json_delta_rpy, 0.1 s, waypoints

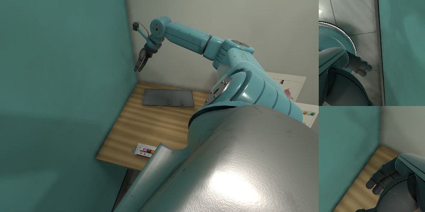R 480 -505 323, 24 64 -73, 44 -74 -50, 40, tips 15 20 124, 21 74 126, 4 74 125. L 221 240 -22, 80 -56 -24, 21 -11 97, 96, tips 15 12 123, 21 -106 124, 4 -106 125. Base. Head -58 48. Camera 78 -67 694, 35 -57 -74, -85 -53 0

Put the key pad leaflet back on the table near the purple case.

{"right": {"position": {"x": -1.1, "y": -0.9, "z": -0.6}, "rotation": {"roll": 0.0, "pitch": -0.1, "yaw": 0.0}, "thumb": {"thumb_x": 0.4, "thumb_y": -0.5, "thumb_z": -0.3}, "index": {"index_x": -0.1, "index_y": -0.4, "index_z": -0.7}, "middle": {"middle_x": 0.0, "middle_y": 0.2, "middle_z": 0.1}}, "left": {"position": {"x": 0.4, "y": -0.2, "z": 0.4}, "rotation": {"roll": 0.1, "pitch": -0.3, "yaw": 0.0}}, "base": {"forward": -60.1, "left": -25.0, "turn_left": -1.4}, "head": {"pan": 0.1, "tilt": 0.0}}
